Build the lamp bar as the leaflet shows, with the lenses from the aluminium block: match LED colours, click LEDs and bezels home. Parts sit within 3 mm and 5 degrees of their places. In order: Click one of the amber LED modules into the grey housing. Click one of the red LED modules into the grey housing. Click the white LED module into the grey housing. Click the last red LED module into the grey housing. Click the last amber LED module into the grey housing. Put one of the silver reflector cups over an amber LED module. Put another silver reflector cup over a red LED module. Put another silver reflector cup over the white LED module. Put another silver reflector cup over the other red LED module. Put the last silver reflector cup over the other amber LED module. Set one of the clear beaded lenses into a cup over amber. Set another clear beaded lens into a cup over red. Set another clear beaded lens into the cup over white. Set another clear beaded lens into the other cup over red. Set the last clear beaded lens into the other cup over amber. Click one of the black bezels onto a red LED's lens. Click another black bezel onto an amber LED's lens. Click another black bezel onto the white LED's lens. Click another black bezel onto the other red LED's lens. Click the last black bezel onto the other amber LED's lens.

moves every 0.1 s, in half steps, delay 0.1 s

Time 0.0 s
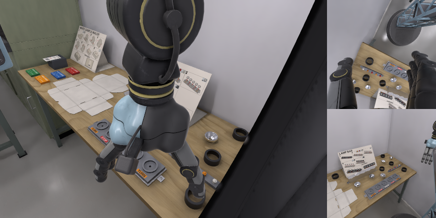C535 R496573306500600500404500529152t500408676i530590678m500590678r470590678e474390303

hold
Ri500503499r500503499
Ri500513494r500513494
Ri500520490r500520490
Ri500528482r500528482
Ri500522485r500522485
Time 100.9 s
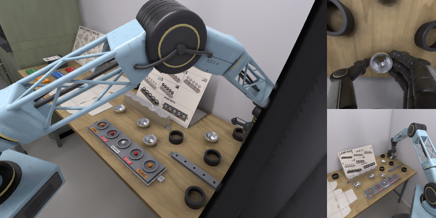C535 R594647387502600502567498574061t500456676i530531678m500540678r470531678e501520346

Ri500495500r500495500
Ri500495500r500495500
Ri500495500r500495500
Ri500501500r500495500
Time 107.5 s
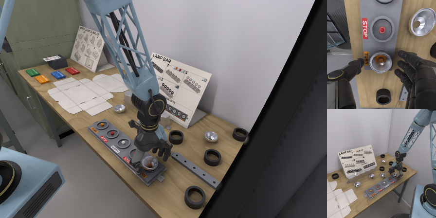C535 R491641370502600502568497574092t500440676i530552679m500556678r470553678e450467340

R509458506
R526448517t500503500e476484473
R550454532t500503500e496496485
R573474546t500503500
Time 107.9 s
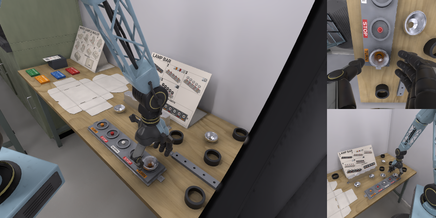C535 R496632373502600502568497574089t500442676i530553679m500554678r470553678e446464336

R586492558
R594504564
R597506564
R597506564
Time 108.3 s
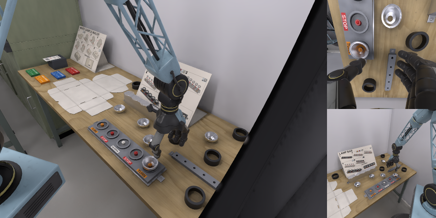C535 R512631383501600501568498574087t500444676i530553679m500554678r470553678e456471342

R597506564
R597506564
R599506562
R597506564
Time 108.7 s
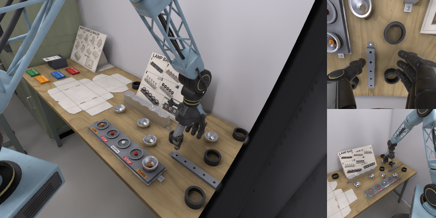C535 R532632396501600501567498574087t500444676i530553679m500554678r470553678e468481349

R596506562
R591508561
R586516555
R576526548
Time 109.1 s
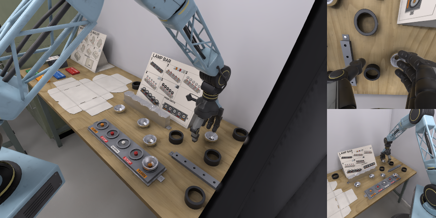C535 R554634410501600501567499574087t500444676i530553679m500554678r470553678e479494356

R554532536
R529534519
R509526506
hold
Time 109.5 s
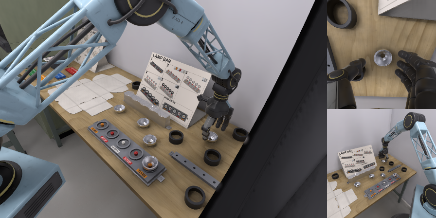C535 R561640414501600501567498574087t500444676i530553679m500554678r470553678e484503360

hold
hold
hold
hold
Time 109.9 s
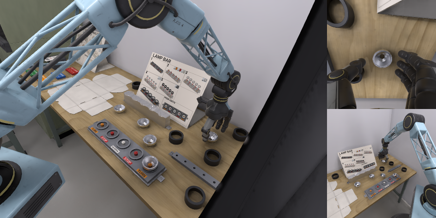C535 R561641414502600502567498574087t500444676i530553679m500554678r470553678e484502360

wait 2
R504514504t500503500i500497500m500497500r500497500
R507526507t500505500i500496500m500495500r500495500
R504534507i500496500m500495500
R500530503t500505500i500495500m500495500r500495500
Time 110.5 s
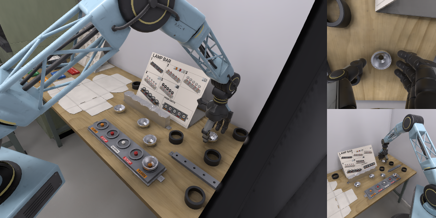C535 R562645416502600502567498574080t500447676i530550679m500550678r470549678e486506362

R499518499t500505500i500495500m500495500r500495500
Rt500505500i500495500m500495500r500495500
Rt500505500i500495500m500495500r500495500
Rt500505500i500495500m500495500r500495500
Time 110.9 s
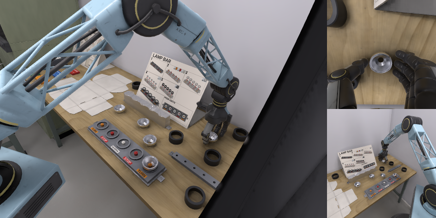C535 R562647415502600502567498574070t500452676i530544679m500545678r470544678e487507362

Rt500505500i500494500m500495500r500495500
Rt500505500i500494500m500495500r500495500
Rt500505500i500494500m500495500r500495500
Rt500505500i500494500m500495500r500495500
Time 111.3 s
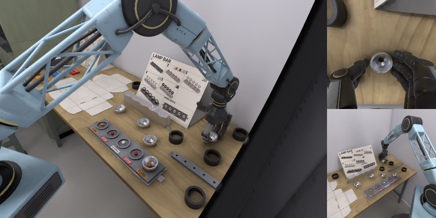C535 R562647415502600502567497574061t500457676i530538679m500540678r470539678e487507362

Rt500499500i500494500m500500499r500495500
Rt500499500i500494500r500495500
Ri500494500r500494500
Ri500494500r500494500
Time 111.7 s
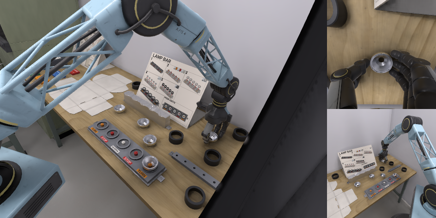C535 R562647415502600502567497574062t500456676i530530679m500541677r470532678e487507362

Ri500494500m500500501r500494500
Ri500494500r500494500
Ri500493500r500494500
Ri500499499r500494500
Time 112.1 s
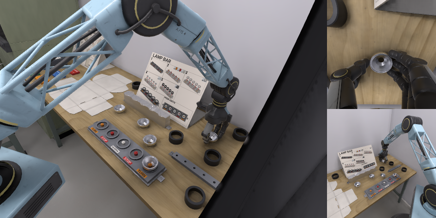C535 R562647415502600502567498574062t500456676i530526679m500541678r470526678e487507362

Rr500494500
Rt500504499i500497498m500498499r500499499
Rt500508499i500494499m500496499r500499499
Rt500511498i500493499m500495499r500497498
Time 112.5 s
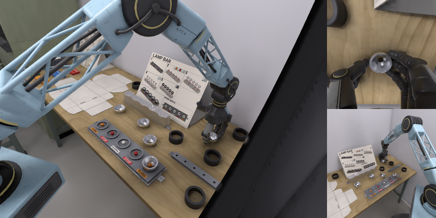C535 R562647415502600502567497574060t500456676i530525678m500540678r470525678e487507362

hold
Rr500495498
Rm500496500
R500490500r500495499
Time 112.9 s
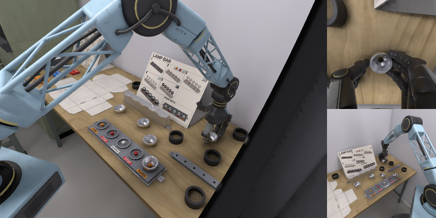C535 R562647415502600502567497574058t500457676i530524678m500539678r470525678e487507362

R500474500i500493498
R487458496
R466450489
R439454480e460438472
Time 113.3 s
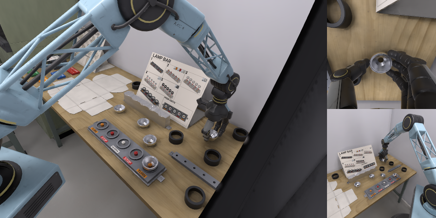C535 R559640414502600502567497574058t500457676i530524678m500539678r470524678e483501360

R418464470e453434471
R405478463
R399484463
R395488462
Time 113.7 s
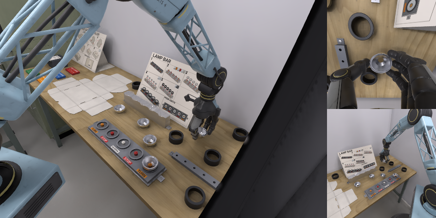C535 R538635407503600502567497574058t500457676i530524678m500539678r470524678e472488355

R395488462
R395490462
R395490462
R395490462
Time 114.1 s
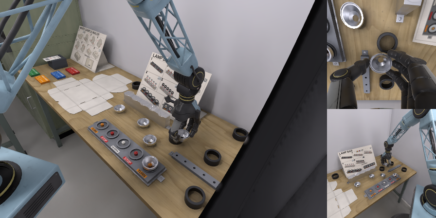C535 R520633400503600502567497574058t500457676i530524678m500539678r470524678e460476351

R395488462
R395488462
R395488462
R396490463
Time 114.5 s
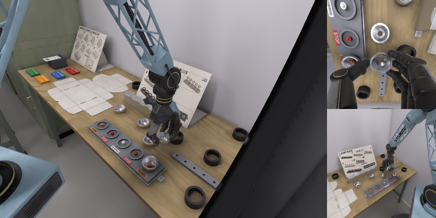C535 R498631393503600502567497574058t500457676i530524678m500539678r470524678e447468347

R399494463
R408502466
R420516470
R443526478
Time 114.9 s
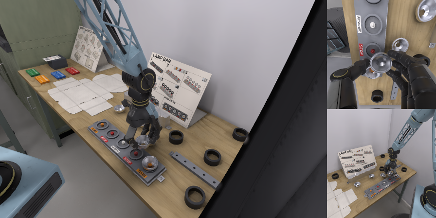C535 R479632386503600502567497574058t500457676i530524678m500539678r470524678e437462344

R472530489
R491524497
hold
hold
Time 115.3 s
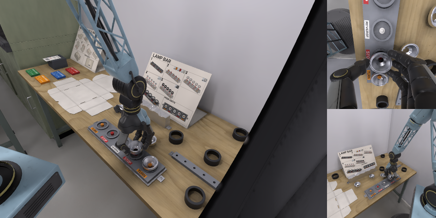C535 R475636385502600502568497574058t500457676i530524678m500539678r470524678e438464346

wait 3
R500500500
hold
hold
R500508500
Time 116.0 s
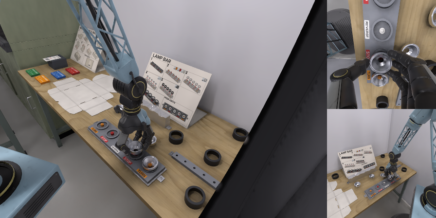C535 R475636385502600502568497574058t500457676i530524678m500539678r470524678e438464346

R499514501
R499518501
R500518500
R499518499
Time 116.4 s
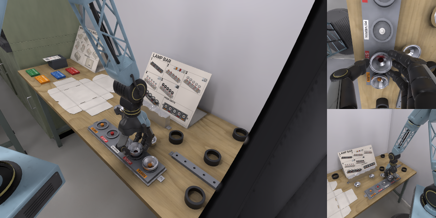C535 R475640385502600502568497574058t500457676i530524678m500539678r470524678e441466349

R500516500
Ri500495499m500496499
R499504501
hold
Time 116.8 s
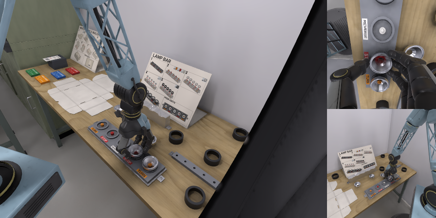C535 R475642385502600502568498574058t500457676i530523678m500539678r470525678e442467350

hold
Rt500504499i500498499m500498499r500498499
R500498500t500499500i500500499m500500501r500499500
Ri500501500m500501500r500501500
Ri500501500
Rt500499500i500501500m500501500r500501500
Ri500502500m500502500r500502500
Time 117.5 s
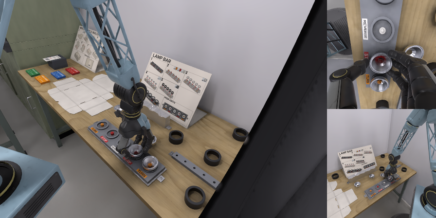C535 R475642385502600502567497574061t500456676i530525678m500540678r470526678e442467350

Rt500495500i500506500m500505500r500506500
Rt500490500i500514500m500508500r500514500
Rt500489500i500518500m500511500r500518500
Rt500488500i500520500m500512500r500520500
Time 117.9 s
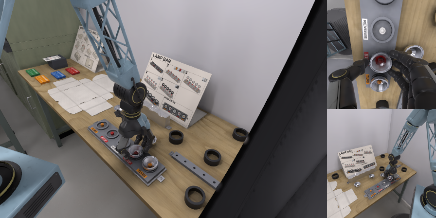C535 R475641385502600502567497574072t500450676i530533678m500545678r470534679e442467350

Rt500490500i500517500m500510500r500516500
Rt500494500m500506500
Rt500498500m500502500
R500490500t500501500m500499500
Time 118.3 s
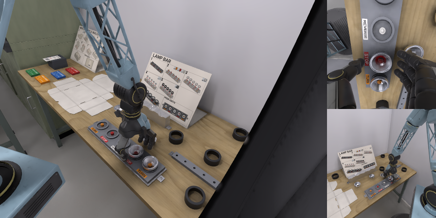C535 R475641385502600502568497574093t500440676i530553679m500556678r470553679e442467350

R500474500t500502500m500498500
R501460504t500503500
R507454513t500503500m500498500
R513460521500508500500t500503500
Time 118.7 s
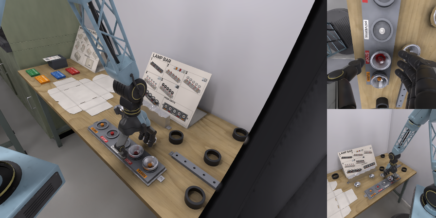C535 R476636385502600502567497574090t500442676i530553679m500555678r470553679e437463346

R514478522500520500500
R513492524500530500500
R515500525500536500500e506506517
R513500524500538500500e506506517
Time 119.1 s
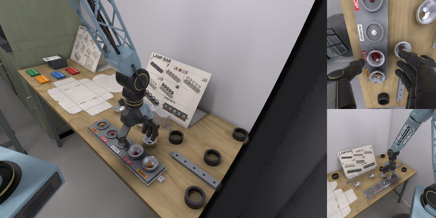C535 R479632390502600502578497563087t500444676i530553679m500554678r470553679e436463347

R514502520500538500500e505508521
R514502522500538500500
R513504524500538500500
R514504522500538500500
